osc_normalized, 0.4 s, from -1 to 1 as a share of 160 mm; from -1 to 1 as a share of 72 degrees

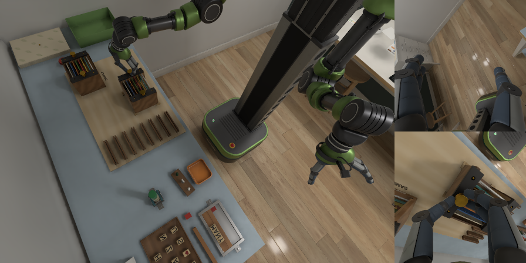R 661 -334 152, -9 11 -99, -62 77 15, 16, tips 0 -18 145, 12 15 146, -12 17 146. L 337 534 350, -18 68 -71, 67 -45 -59, 126, tips 0 75 145, 12 -74 147, -12 -74 147. Base. Camera 812 357 917, -30 -30 -91, -83 55 9

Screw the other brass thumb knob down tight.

[-0.017, 0.000, -0.001, -0.001, 0.000, -0.705, 0.98, 0.000, 0.020, -0.006, 0.000, -0.014, -0.002, 0.000, -0.019, -0.005, 0.000, 0.000, 0.000, 0.000, 0.000, 0.000, -1.00, 0.000, 0.000, 0.000, 0.000, 0.000, 0.000, 0.000, 0.000, 0.000, 0.000, 0.000, 0.000]
